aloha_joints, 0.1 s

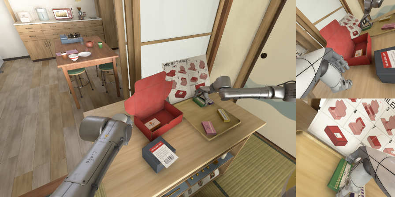R joints 35 54 -53 102 27 -62 66, 675 -316 28, 1 0 -100, 99 -10 1, 91, tips 10 -2 135, 25 106 137, 7 104 135, -11 44 65. L joints 39 82 -51 119 85 -32 -7, 594 313 153, 11 -13 -98, -64 75 -18, 30, tips 15 -28 134, 25 -74 136, 6 -73 135, -11 -44 71. Torso joints 705. Base. Camera 195 460 667, 67 -44 -60, -54 -84 1
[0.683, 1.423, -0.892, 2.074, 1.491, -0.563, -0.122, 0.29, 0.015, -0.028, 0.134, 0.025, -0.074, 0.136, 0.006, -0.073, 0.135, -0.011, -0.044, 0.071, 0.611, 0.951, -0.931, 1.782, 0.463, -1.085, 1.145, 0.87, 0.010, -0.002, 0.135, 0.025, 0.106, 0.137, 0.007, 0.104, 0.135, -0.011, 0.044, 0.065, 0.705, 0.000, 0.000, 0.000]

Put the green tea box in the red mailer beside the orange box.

[0.683, 1.423, -0.892, 2.073, 1.492, -0.564, -0.122, 0.29, 0.015, -0.027, 0.134, 0.025, -0.074, 0.135, 0.006, -0.073, 0.135, -0.011, -0.044, 0.070, 0.614, 0.950, -0.934, 1.779, 0.473, -1.089, 1.140, 0.73, 0.009, 0.016, 0.137, 0.025, 0.103, 0.138, 0.006, 0.091, 0.134, -0.011, 0.045, 0.063, 0.705, 0.000, 0.000, 0.000]
